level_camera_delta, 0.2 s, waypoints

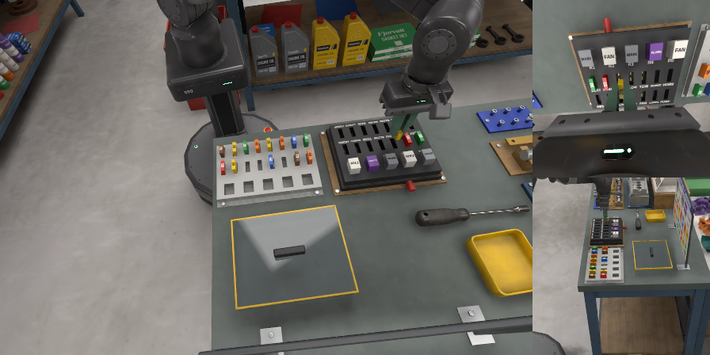R 246 499 406, -1 100 0, -100 -1 -9, 8. Base. Camera 588, -8 86 51, 100 9 0

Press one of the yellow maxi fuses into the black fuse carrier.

R505512500500500499492 B500500500
